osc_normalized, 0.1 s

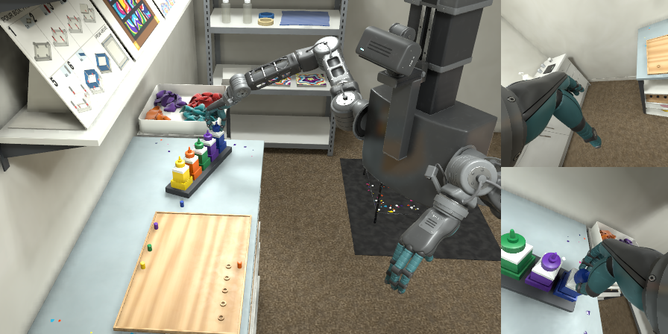R 207 -803 129, 1 1 -100, 44 -90 0, 27, tips 15 25 124, 24 67 125, 6 67 126, -10 43 56. L 452 339 378, 1 0 -100, -100 0 -1, 96, tips 15 12 123, 21 -106 124, 4 -106 125, -13 -107 122. Base. Camera 1149 761 1103, -49 -69 -54, -81 58 0

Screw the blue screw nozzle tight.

[-0.001, -0.002, -0.002, 0.004, -0.001, -0.268, 0.75, 0.002, 0.018, -0.006, -0.004, -0.013, -0.004, 0.001, -0.008, -0.005, 0.000, 0.000, 0.000, 0.000, 0.000, 0.000, 0.000, 0.000, 0.000, -1.00, 0.000, 0.000, 0.000, 0.000, 0.000, 0.000, 0.000, 0.000, 0.000, 0.000, 0.000, 0.000, 0.000, 0.000, 0.000]
